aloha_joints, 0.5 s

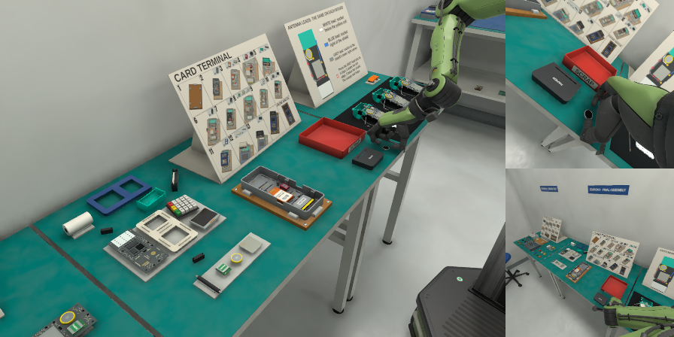R joints -51 59 124 -76 117, 214 -441 827, 0 -1 -100, 33 -95 1, 17, tips 16 25 106, 17 70 107, 6 44 74, -9 40 66. Torso joints 764. Base. Camera 1162 62 1443, -53 -62 -57, -76 65 0
[-0.884, 1.023, 2.164, -1.332, 2.044, 0.18, 0.016, 0.025, 0.106, 0.017, 0.070, 0.107, 0.006, 0.044, 0.074, -0.009, 0.040, 0.066, 0.764, 0.000, 0.000, 0.000]

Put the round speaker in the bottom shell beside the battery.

[-0.874, 1.007, 2.152, -1.324, 2.026, 0.18, 0.016, 0.024, 0.106, 0.017, 0.069, 0.108, 0.006, 0.044, 0.074, -0.009, 0.040, 0.066, 0.764, 0.000, 0.000, 0.000]
